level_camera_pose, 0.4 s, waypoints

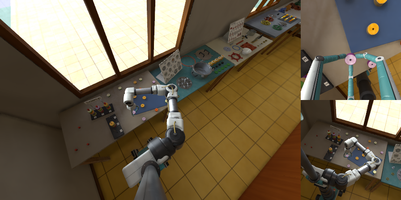R -180 1011 397, 0 100 0, 88 0 -48, 34, tips 0 -24 199, 19 12 199, -20 12 199. Base. Camera 1093, 0 88 48, 100 0 0
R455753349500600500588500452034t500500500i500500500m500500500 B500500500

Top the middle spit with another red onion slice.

R425736331500600500588500452019t500506499i492496498m508495497
